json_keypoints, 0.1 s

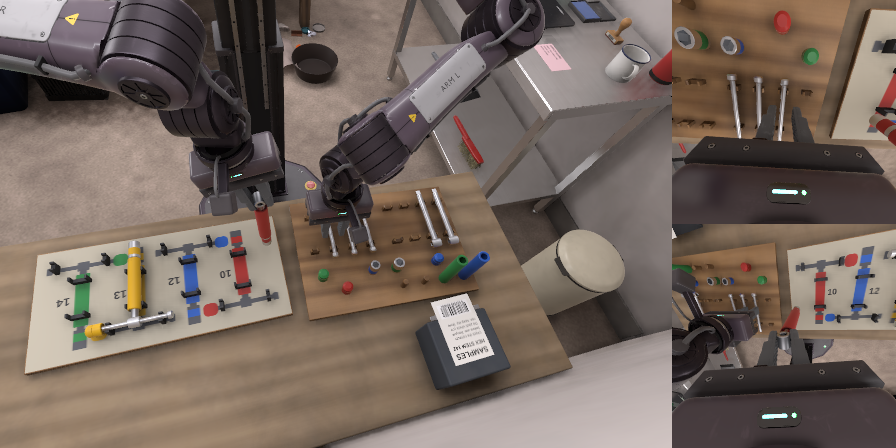R 437 -40 1022, 0 23 -97, -1 -97 -23, 17. L 435 95 871, 0 0 -100, -3 -100 0, 22. Base. Camera 754 -50 1522, -44 21 -87, 23 97 11
{"right": {"points": [438.0, -68.3, 1138.7, 437.6, -22.1, 1026.4, 437.4, -58.1, 1017.7]}, "left": {"points": [434.7, 95.4, 990.7, 434.7, 73.9, 870.7, 435.8, 116.2, 870.6]}, "base": [0.0, 0.0, 0.000]}

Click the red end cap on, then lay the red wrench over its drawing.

{"right": {"points": [437.9, -68.3, 1139.5, 437.5, -30.3, 1025.2, 437.4, -49.8, 1020.5]}, "left": {"points": [435.7, 95.7, 971.4, 434.5, 75.3, 851.3, 435.6, 117.6, 851.5]}}
